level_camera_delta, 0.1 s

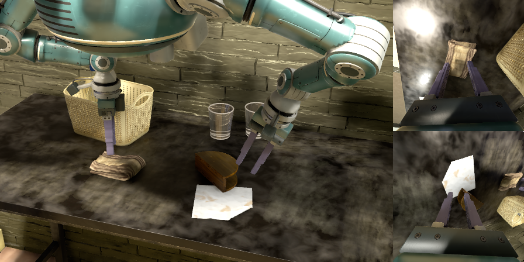R 123 569 962, -33 92 21, -84 -39 38, 28. L -209 605 1110, 1 100 -1, -7 1 100, 44. Camera 682, 1 45 89, 100 -1 0

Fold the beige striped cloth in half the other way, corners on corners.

R500500500 L504501502501518500500
